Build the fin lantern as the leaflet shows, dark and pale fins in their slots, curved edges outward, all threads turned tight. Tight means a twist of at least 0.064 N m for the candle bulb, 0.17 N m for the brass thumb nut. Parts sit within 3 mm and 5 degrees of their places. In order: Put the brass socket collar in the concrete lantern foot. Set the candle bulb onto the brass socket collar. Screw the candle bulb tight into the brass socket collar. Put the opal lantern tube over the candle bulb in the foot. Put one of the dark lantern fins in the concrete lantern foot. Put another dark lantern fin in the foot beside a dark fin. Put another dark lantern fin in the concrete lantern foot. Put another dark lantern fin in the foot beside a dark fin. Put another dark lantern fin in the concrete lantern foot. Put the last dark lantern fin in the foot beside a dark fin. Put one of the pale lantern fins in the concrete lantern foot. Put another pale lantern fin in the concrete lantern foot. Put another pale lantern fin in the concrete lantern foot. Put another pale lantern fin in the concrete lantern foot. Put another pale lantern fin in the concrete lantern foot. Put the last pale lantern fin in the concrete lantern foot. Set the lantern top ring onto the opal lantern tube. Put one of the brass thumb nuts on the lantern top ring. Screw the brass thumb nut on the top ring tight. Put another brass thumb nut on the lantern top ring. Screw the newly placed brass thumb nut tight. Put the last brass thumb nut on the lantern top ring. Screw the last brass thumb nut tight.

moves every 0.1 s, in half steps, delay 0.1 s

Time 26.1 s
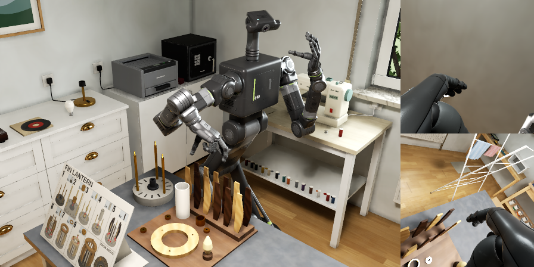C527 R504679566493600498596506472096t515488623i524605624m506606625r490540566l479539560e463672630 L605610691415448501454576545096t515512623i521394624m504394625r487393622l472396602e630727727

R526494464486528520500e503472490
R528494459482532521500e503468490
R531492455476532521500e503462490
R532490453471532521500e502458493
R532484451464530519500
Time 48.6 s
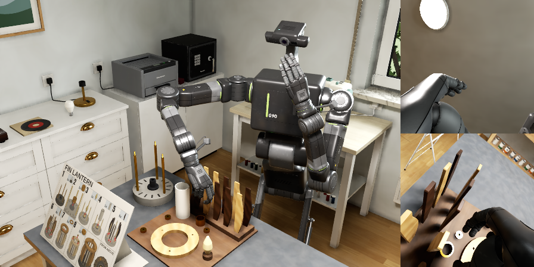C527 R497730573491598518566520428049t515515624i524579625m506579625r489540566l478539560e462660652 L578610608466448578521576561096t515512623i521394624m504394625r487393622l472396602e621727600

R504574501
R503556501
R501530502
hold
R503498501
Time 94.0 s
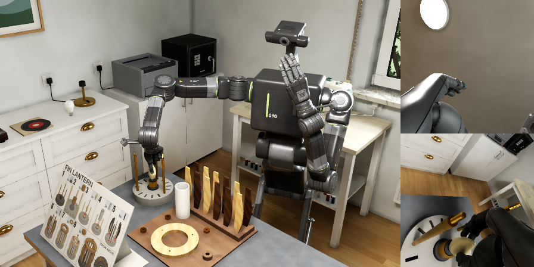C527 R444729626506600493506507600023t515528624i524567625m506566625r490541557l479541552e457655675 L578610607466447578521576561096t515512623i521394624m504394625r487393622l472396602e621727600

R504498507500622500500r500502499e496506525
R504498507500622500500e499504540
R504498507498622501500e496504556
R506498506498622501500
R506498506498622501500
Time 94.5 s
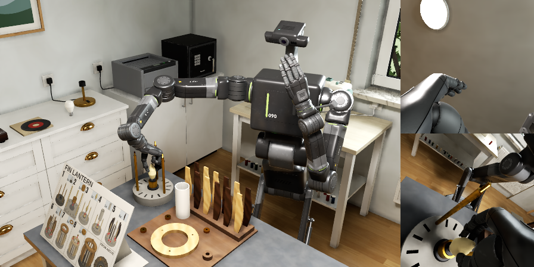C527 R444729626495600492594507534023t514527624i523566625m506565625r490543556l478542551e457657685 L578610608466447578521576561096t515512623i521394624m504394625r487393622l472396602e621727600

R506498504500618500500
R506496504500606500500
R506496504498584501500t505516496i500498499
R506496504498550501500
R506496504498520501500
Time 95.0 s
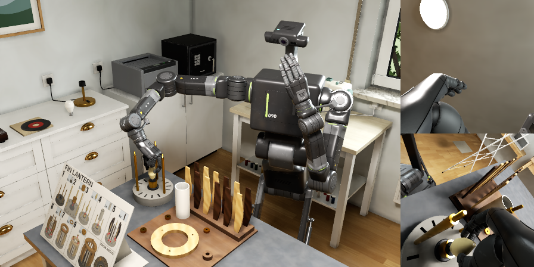C527 R444729627491600499588508454024t513527624i523566625m506566625r490543556l478542551e459658701 L578610608466448578521576561096t515512623i521394624m504394625r487393622l472396602e621727600

hold
hold
hold
Rt503508498i500498500m500497499
Rt499500500i500499500m500499500
Rt500499500i500501500m500501500
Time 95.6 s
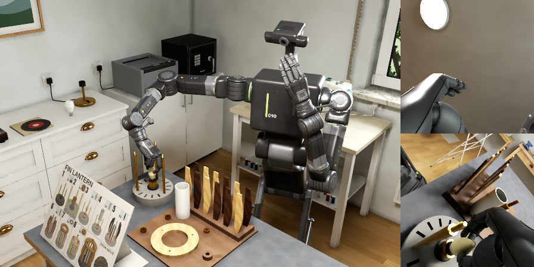C527 R444729627491600499584507446024t513527624i524567625m506566625r490543556l478542551e459658703 L578610608466447578521576561096t515512623i521394624m504394625r487393622l472396602e621727600

Rt500499500i500502500m500502500
R503498503t501499500i500504500m500503500
Rt501498500i500504500m500503500
Rt502494500i500506501m500506500r500498504l500498502
Rl500499503
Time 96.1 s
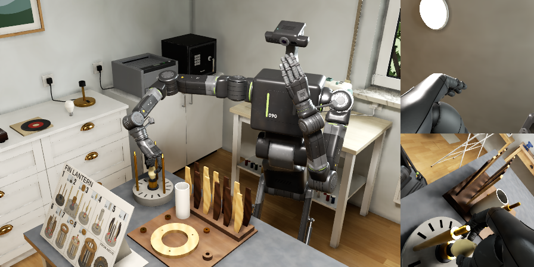C527 R445729627490600499584507446031t513524624i524570624m506570625r490543556l478542551e460658704 L578610608466448578521576561096t515512623i521394624m504394625r487393622l472396602e621727600

Ri500502501r500498507l501498506
Ri500501500
R502498499500484500500l500500503
R500498500500454500500r500500502l500500502
R500498500500422500500r500500502l500500502
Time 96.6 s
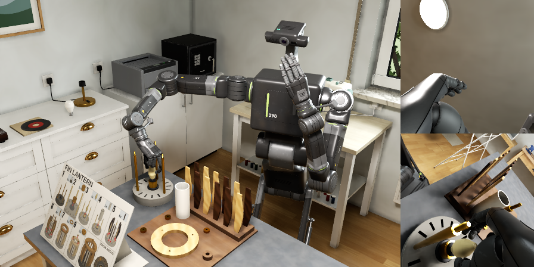C527 R444729627490600498588507453040t515519624i524574625m506574625r490541563l478540557e459658703 L578610608466448578521576561096t515512623i521394624m504394625r487393622l472396602e621727600

R500498500500400500500r500500502e483494419
R500498500500386500500r500500502
R499496498501380502500
R500498500503378501500
R500498500503380501500e498492439
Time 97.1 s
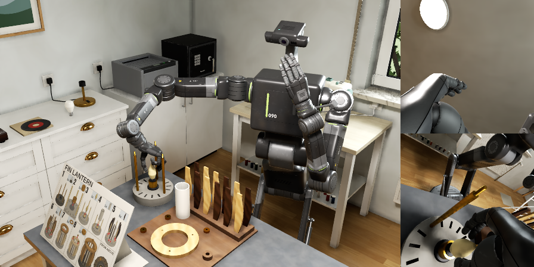C527 R444729627497599490586508551040t515519624i524574625m506574625r490541566l479539559e456657682 L578610608466447578521576561096t515512623i521394624m504394625r487393622l472396602e621727600

R500498500503378501500
R500496500501378502500
R500496500500380500500e502486487
R499496498502380499500
R501498497503380501500
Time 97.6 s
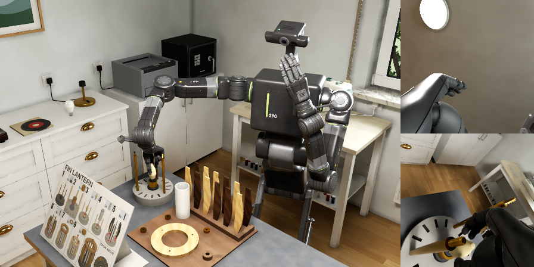C527 R444729627507599492508508599040t515519624i524574625m506573625r490541566l479539559e457655676 L578610608466448578521576561096t515512623i521394624m504394625r487393622l472396602e621727600

R502498499501378502500m501501500
R501496497500380500500
R504498499500380500500
R504498499500380500500
R506498498500380500500
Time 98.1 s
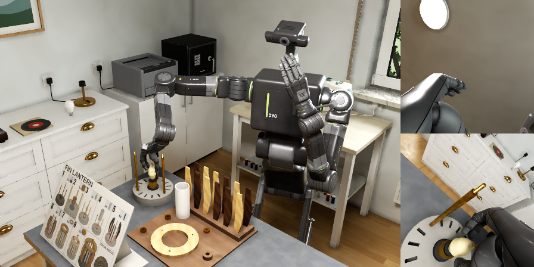C527 R444729627510599502417507555040t515519624i524574625m507575625r490541566l479539559e457654684 L578610608466448578521576561096t515512623i521394624m504394625r487393622l472396602e621727600

R506498498500390500500
R506498498498404501500
R504496499498434501500t500505500i500495500m500495500
R502496499498466501500
Rt500505500i500495500m500495500
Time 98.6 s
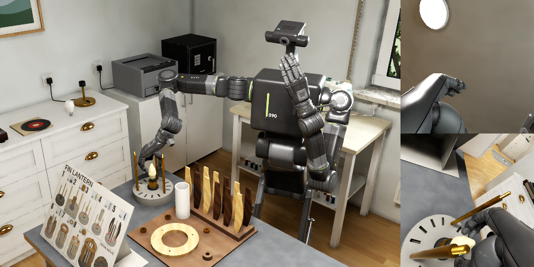C527 R444729627505599509403507479036t515521624i524572625m507572625r490541566l479539559e459658703 L578610608466448578521576561096t515512623i521394624m504394625r487393622l472396602e621727600

R502498499500500500500t500504500i500495500m500495500
Rt500504500i500495500m500495500
Rt500504500i499500500m500495500
R502500499t500504500i500501500m500500499
Rt500502500
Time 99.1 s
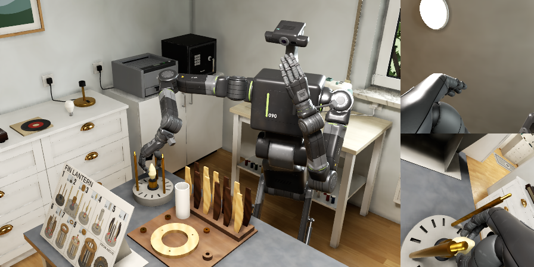C527 R444729626505600508403507477026t515527624i524568626m507567626r490541566l479539559e460658705 L578610608466448578521576561096t515512623i521394624m504394625r487393622l472396602e621727600

Rt501504499i500495499m500496499r500500499
R502498499t501509497i499492498m499492498r500500497l500500498
Rt501513496i499490498m499490497l501500497
Rr500500497
R503498501500516500500m500493498r500500497l501501498
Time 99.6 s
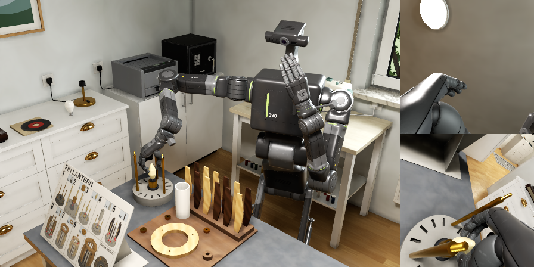C527 R444729626505600508403507477023t515528624i524567625m506566625r490540563l479540557e460658704 L578610608466448578521576561096t515512623i521394624m504394625r487393622l472396602e621727600

R503498501500546500500t501509498i499495499m500495499r500500497l501500498
R502498499500578500500r500500497l500500498e485480433 Le497500499
R500498500500602500500r500500497l500500498
R501498502500616500500t501510497i499494498m500494498l500500498
R501498502502620499500t501512497i499493498r500501497l500501498
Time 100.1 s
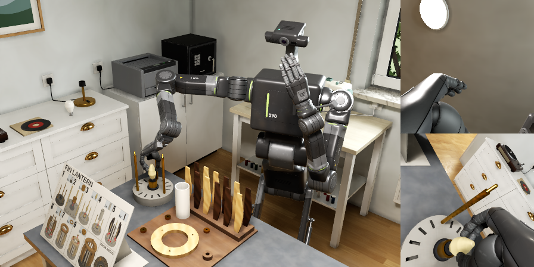C527 R444729626509600503406507534023t515528624i524567625m506565625r490540559l479540554e457655693 L578610608466448578521576561096t515512623i521394624m504394625r487393622l472396602e621727600

R501498504502622499500t501514496m500494497l500501498e498494427
R501498504500620500500m500494498
R502498506500620500500r499501499l500501499
R502498506500620500500l500501499
R502498506500622500500e503504484
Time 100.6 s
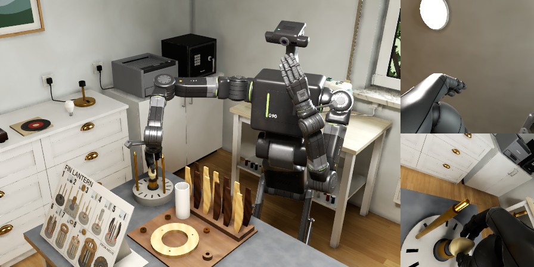C527 R444729626508600494484507599023t515527624i524566625m506565625r490542557l478541552e457654677 L578610608466447578521576561096t515512623i521394624m504394625r487393622l472396602e621727600

R504498505500620500500r500501499
R504498505500620500500
R504498507500620500500
R504498505499620503500
R506498504499620503500
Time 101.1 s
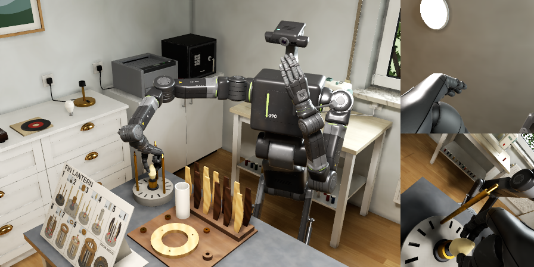C527 R444729626498600491579507561023t514527624i524565625m506565625r490542556l478542551e457657678 L578610608466448578521576561096t515512623i521394624m504394625r487393622l472396602e621727600

R506498504498620501500
R506498504498622501500
R506498504498612501500t504515496m500495498r500501500
R506496504498596501500
R506496504498568501500
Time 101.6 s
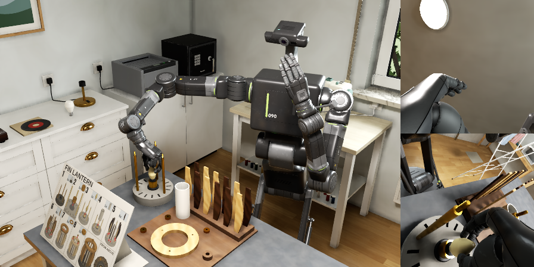C527 R444729626491600497594508466023t512527624i524565625m506565625r490543556l478542551e458658696 L578610608466448578521576561096t515512623i521394624m504394625r487393622l472396602e621727600

R506496504500534500500
Rt506515496
hold
hold
Rt504512497i499496499m500496498
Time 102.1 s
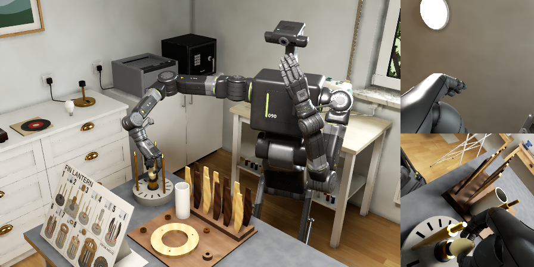C527 R444729626491600499583507445023t513527624i524565625m506565625r490543556l478542551e459659703 L578610608466447578521576561096t515512623i521394624m504394625r487393622l472396602e621727600

Rt501504500i500499500m500499500
Rt500499500i500501500m500501500
Rt500499500i500501500m500501500
R503498503t501499500i500502500m500502500
Rt501498500i500503500m500502500
Rt501495500i500506500m500507500r500499501l500499501
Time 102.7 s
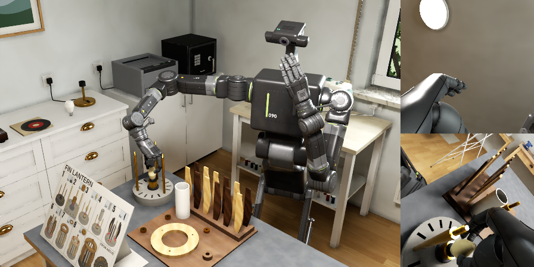C527 R445729627491600499584507445027t512525624i524567625m506567625r490543556l478542551e459659703 L578610608466448578521576561096t515512623i521394624m504394625r487393622l472396602e621727600

Rt501494500i500506500m500507500r500500503l500500503
Rt502496500i500505500m500505500r500499504l500499504
Rr500499503l501497504
R503498501498494501500r500498506l501498505
R500498500498470501500i500501500
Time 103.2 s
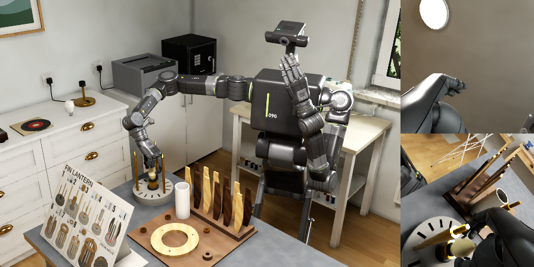C527 R444729627491600499584507446039t515519624i524574625m506574625r490542560l478540555e459659703 L578610608466448578521576561096t515512623i521394624m504394625r487393622l472396602e621727600

R499498498500438500500r500499505e486494448
R501498497503410501500r500500502l500500502
R499498498501390502500
R500498500500382500500r500500501e492494414 Le497500499
R500498500502380499500
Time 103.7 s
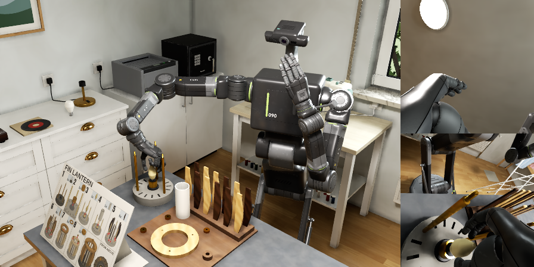C527 R444729627493599492599508512040t515519624i524574625m506574625r490541566l478539560e457658691 L578610608466447578521576561096t515512623i521394624m504394625r487393622l472396602e621727601

R500496500503380501500
R501498502503380501500
R501498502502378499500e501490466
R500498500500378500500 Le501500496
R501496497501378502500
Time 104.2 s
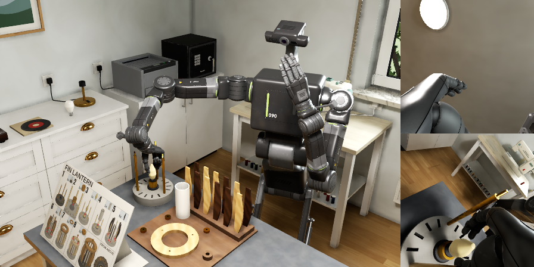C527 R444729627504599491539507592040t515519624i524574625m506574625r490540566l478539560e457656676 L578610608466447578521576561096t515512623i521394624m504394625r487393622l472396602e621727601

R502496499501378502500e500490513
R500496500501380502500
R502498499500380500500
R502498499500380500500e501492552
R504498499500382500500
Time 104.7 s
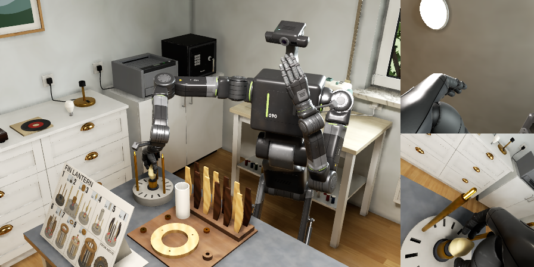C527 R444729627510599498438507578040t515519624i524574625m506574625r490540566l478539560e457654680 L578610608466448578521576561096t515512623i521394624m504394625r487393622l472396602e621727600

R503498497500380500500
R504496499500382500500
R504496499501396502500
R504498499499416503500
R504498499498452501500
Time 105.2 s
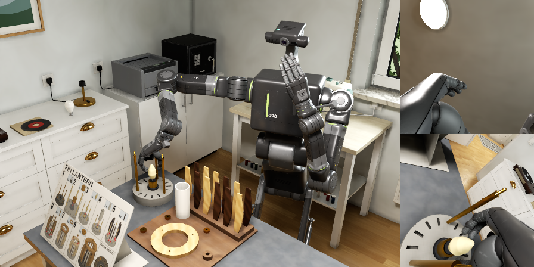C527 R444729627506599508401507491040t515519624i524574625m506574625r490540566l478539560e458656699 L578610608466448578521576561096t515512623i521394624m504394625r487393622l472396602e621727600

R502498499500482500500
hold
hold
hold
hold
hold
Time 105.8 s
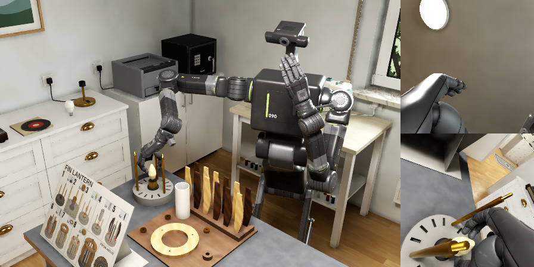C527 R444729627505599509403507477040t515519624i524574625m506574625r490540566l478539560e460658704 L578610608466448578521576561096t515512623i521394624m504394625r487393622l472396602e621727600

hold
R502500499
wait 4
Rt500503500i500498500m500497500
Rt500505500i500496500m500495500
Rm500495500
Rt500504500i500496500m500495500
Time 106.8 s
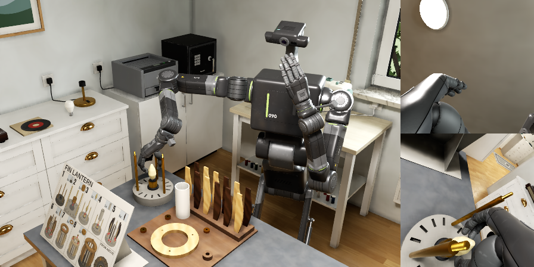C527 R444730627505599509403507477036t515521624i524573625m506572625r490540566l478539560e460658704 L578610608466448578521576561096t515512623i521394624m504394625r487393622l472396602e621727600

Rt500504500i500496500m500495500
Rt500504500i500496500m500495500
Rt500504500i500496500m500495500
Rt500501500i500501500m500500499
Rt501505499i500498500m500497499r500500499
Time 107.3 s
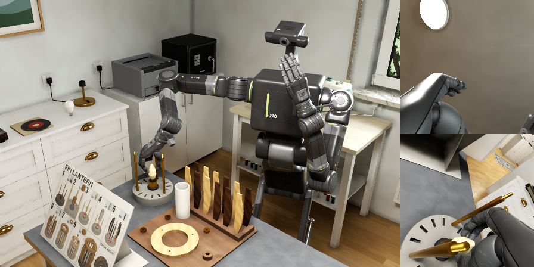C527 R444729627505600509403507477026t515527625i524569625m506567626r490540566l478539560e460658704 L578610608466448578521576561096t515512623i521394624m504394625r487393622l472396602e621727600

Rt501510498i499496499m500495498r500500497l501500497
R504498499500504500500t501514496i499492498m500492497
R502498499500530500500r500500497
R502498499500558500500t501513496i499492498m500491497r500500497l501500497
R502498499500586500500r500500497e486480429
R501498502500604500500r500500497
R501498502500614500500r500500497l500500498
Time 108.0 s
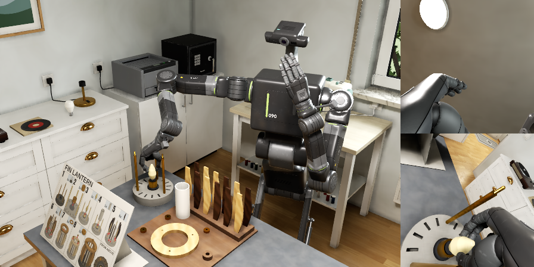C527 R444730627509600505403507522023t515528624i524567625m506565625r490540561l479539555e457655691 L578610608466448578521576561096t515512623i521394624m504394625r487393622l472396602e621727600

R503498501500616500500e496490421
R503498501502616499500t502514496r500501497l500500498
R503498501500616500500
R503498503500616500500
R503498503500614500500r499501499l500501499
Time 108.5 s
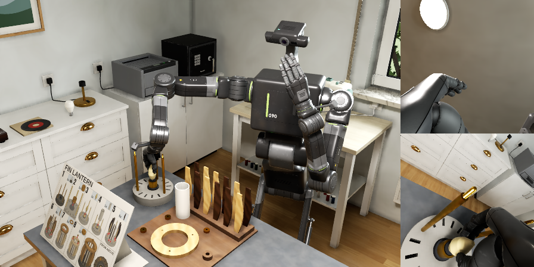C527 R444730627509600496459507591023t515527624i524567625m506565625r491541558l479539553e457654678 L578610608466447578521576561096t515512623i521394624m504394625r487393622l472396602e621727600

R503498503500614500500
R503498503500612500500e498508501
R503498503500598500500t504515497i499495499r500501499l500501499
R503496503500582500500
R501498504500560500500t508515497m500494498r500501499l500501499
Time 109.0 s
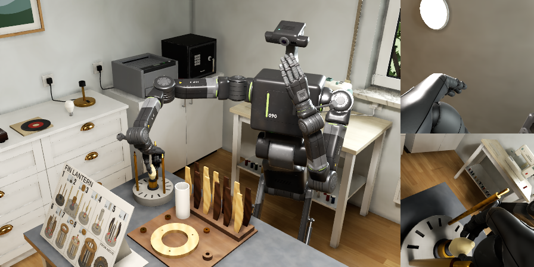C527 R444730626502600491557507582022t511528624i524566625m506563625r490542556l478541551e457657676 L578610608466448578521576561096t515512623i521394624m504394625r487393622l472396602e621727600

R499498504498542501500
R500498506499540503500
R498498507499544503500t511514496i499494498r500501500
R498498507501546502500
R499498509501546502500t513513496i499493498
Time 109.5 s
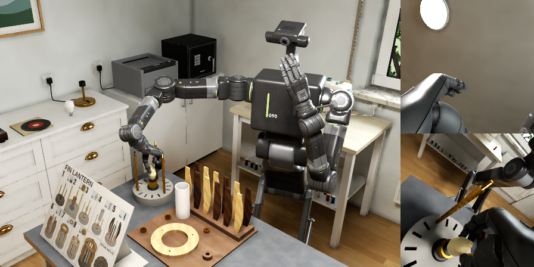C527 R445730626498600491583507556019t509530624i524566625m506561625r490543556l478541551e457658679 L578610607466447578521576561096t515512623i521394624m504394625r487393622l472396602e621727600

R499498511501548502500
R499498511501548502500
R499498511501548502500e502496535
R500498513501548502500e501494540
R500498513500548500500t514512497i498493498m499500500
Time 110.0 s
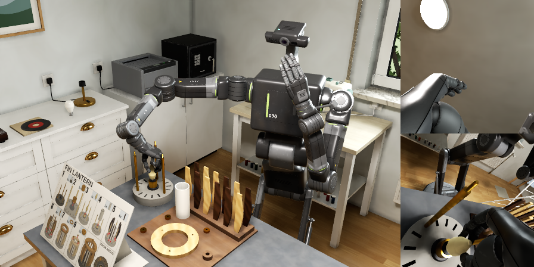C527 R445730625494600493598507518016t508531623i524565625m506559624r490543556l478541551e457658685 L578610607466447578521576561096t515512623i521394624m504394625r487393622l472396602e621727600

R500500513501548502500
R501500515501542502500m500498499
R503500514501532502500
R503500514500520500500
Rt515510498
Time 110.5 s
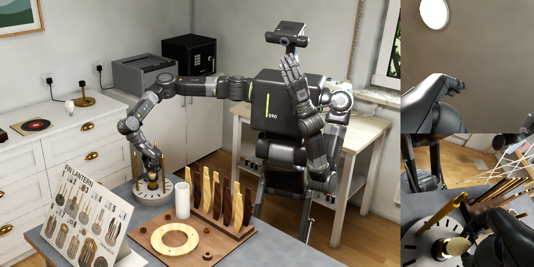C527 R444729625492600495598507481015t507532622i523565625m506559624r490543556l478541551e457658693 L578610608466448578521576561096t515512623i521394624m504394625r487393622l472396602e621727600

hold
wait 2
Rt508505499i499496499m500499499
Rt500500499i500499500m500499500
Rt500499500i500501500m500501500
Rt501498500i500502500m500502500
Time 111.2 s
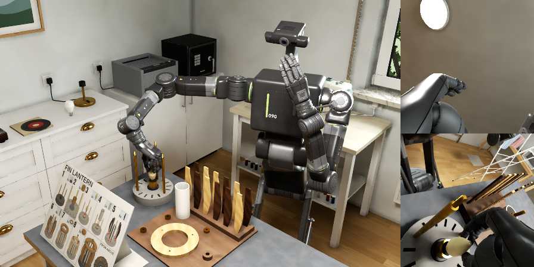C527 R444729625492600495597506477016t505531622i523565625m506560624r490543556l478541551e458658695 L578610608466447578521576561096t515512623i521394624m504394625r487393622l472396602e621727600

R501502510t503498501i500503500m500502500
Rt503498500i500503500m500502499
Rt507491501i500509500m500510500r500498503l500499503
Rt510489502i501507501m500513501r500497504
Rt512489502i501504501m500512501r500498507l501498506
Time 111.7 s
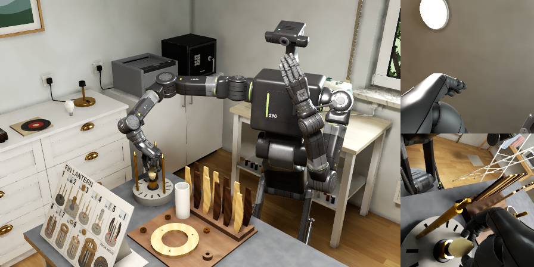C527 R444729626492600495597506477026t506526622i523570625m506566624r490543556l478541551e458658695 L578610608466448578521576561096t515512623i521394624m504394625r487393622l472396602e621727600

Rt505496501m500504501r500499505l501499503
R503498501501484502500t501500500m500499500r500499503
R503498501501456502500t499502500r500500502l500500502
R502498499500424500500r500500502
R500498500500402500500r500500502
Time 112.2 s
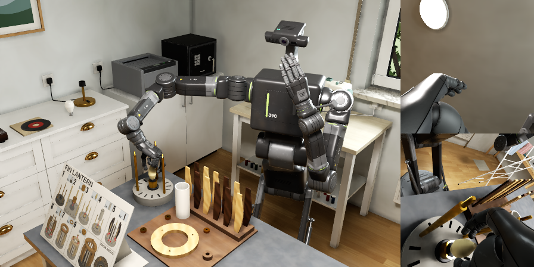C527 R444730627492600494599507490041t515518624i524574626m506575625r490540563l479539556e457658692 L578610608466448578521576561096t515512623i521394624m504394625r487393622l472396602e621727600

R500498500500388500500r500500502l500500502e494492428
R500498500500384500500
R499496498501392502500
R500496500503406501500
R500496500503434501500
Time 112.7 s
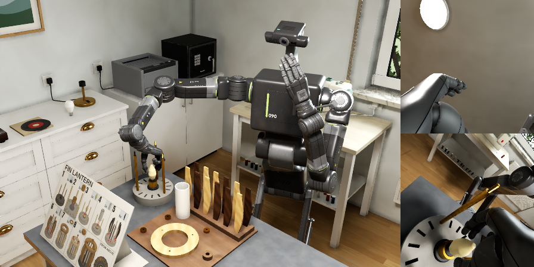C527 R444730627500599490568508573040t515519624i524574626m506574625r490540566l478539559e457657678 L578610608466447578521576561096t515512623i521394624m504394625r487393622l472396602e621727600

R502498499500468500500
hold
hold
R503496501
R503496501
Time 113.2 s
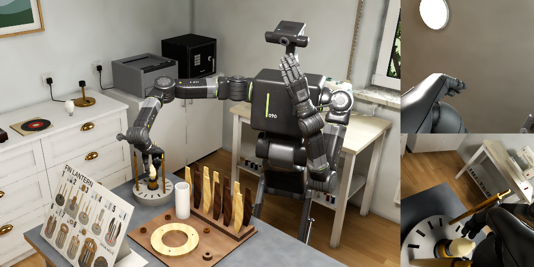C527 R444730627503599490543507590040t515519624i524574626m506574625r490540566l478539559e457656675 L578610608466448578521576561096t515512623i521394624m504394625r487393622l472396602e621727600

hold
hold
R503496501
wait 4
Rt500503500i500496499m500498500
Rt500505500i500494499m500496500
Ri500494500m500496500
Rt500504500m500496500
Rt500504500i500496500m500496500
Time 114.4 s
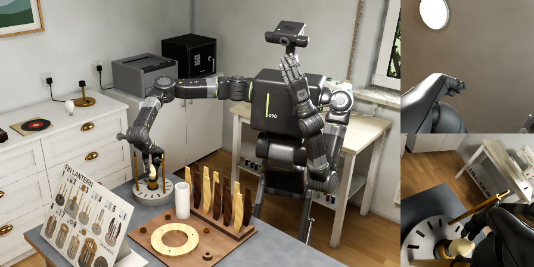C527 R444730627503599490543507590030t515523624i524568625m506570625r490540566l478539559e457656675 L578610608466448578521576561096t515512623i521394624m504394625r487393622l472396602e621727600

Rt500504500i500495500m500496500
Rt500499500i500495500m500496500
Ri500501500m500496500
Ri500501500m500496501
Rm500496501
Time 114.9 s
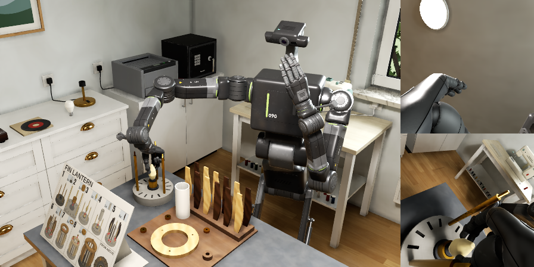C527 R444730627503599490543507590027t515523625i524565626m506565625r490540566l478539559e457656675 L578610608466448578521576561096t515512623i521394624m504394625r487393622l472396602e621727600

Rt500502500i500498500m501500500
Rt500507499i499496499m500498498r500500499
R502498499501502502500t500508499i499496499r500500497l501500497
R503498501501510502500i499496499m500497499
R503498501500522500500t501508498i500496499m500496499r500500497
R503498501500534500500t501509498i500495499r500500497l501501498
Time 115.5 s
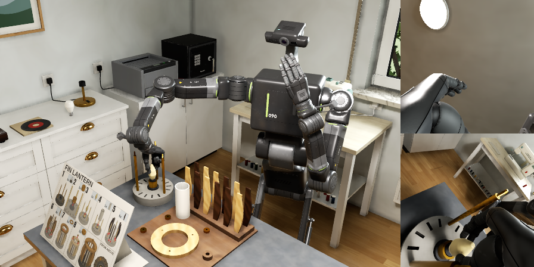C527 R444730627502600491550507587024t514525624i524564625m507564625r490540563l479539557e457657676 L578610608466448578521576561096t515512623i521394624m504394625r487393622l472396602e621727600

R503498501500540500500l501501498
R504498501500542500500t503511498i499494499m499493498r500500497l500500498
R503498501500544500500t505513497i498494498r500500497l500500498
R503498501500544500500t506514497i498493498m500492497l500500498
R503498501500544500500t507515497r500501497l500501498e498494518
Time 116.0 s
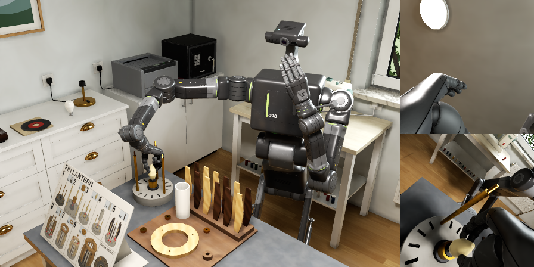C527 R444730627499600491577507563022t510526624i524563625m506563625r490540559l479540553e457658679 L578610608466448578521576561096t515512623i521394624m504394625r487393622l472396602e621727600

R503498501498544501500t510515496m500493497l500501498
R503498501498544501500
R503498501500544500500
R503498501500544500500t511515496r499501499l500501499
R503498503500538500500
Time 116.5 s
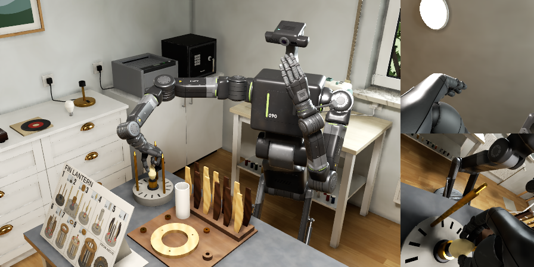C527 R444729626495600492595507530022t510526624i524563625m506563625r490541557l478541551e457657684 L578610608466448578521576561096t515512623i521394624m504394625r487393622l472396602e621727600

R501498504500530500500
R501498504500518500500r500502499
hold
hold
hold
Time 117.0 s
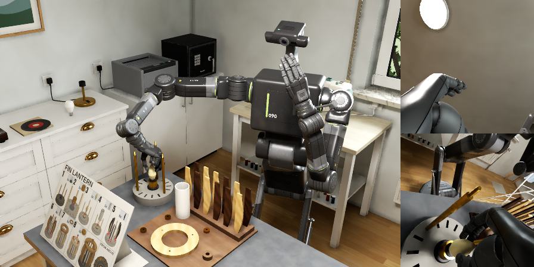C527 R444729627494600493598507516022t516526624i524563625m506564625r490543555l478542551e457658687 L578610608466448578521576561096t515512623i521394624m504394625r487393622l472396602e621727600

R503500501499514503500
R503500501501526502500
R503498501500538500500
R503498501500542500500
R504498499498542501500t502514497m499491497
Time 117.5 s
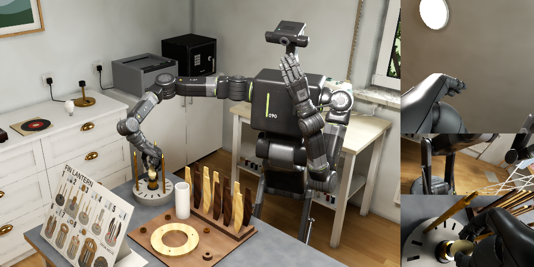C527 R444729627493600494600507497021t519527624i523561625m506565625r490543555l478542551e457658690 L578610608466448578521576561096t515512623i521394624m504394625r487393622l472396602e621727600

R503498497498534501500t499511498
R501498496498520501500
Rt497510497m500490496
hold
hold
hold
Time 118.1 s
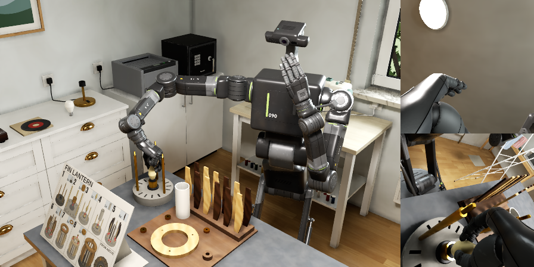C527 R445729628492600495597507478018t520529624i523560624m507565625r490543555l478542551e458658696 L578610608466448578521576561096t515512623i521394624m504394625r487393622l472396602e621727600

Rt498505499i500499500m499495499
Rt500500501i500501500m499500500
Rt500499500m500501500
Rt500499500i500502500m500501500
Rt499498500i500502500m500502500
Rt499497500i500502500m500502500
Rt497490500i500512500m500509499r500498504l500499503
Rt496488500i500516500
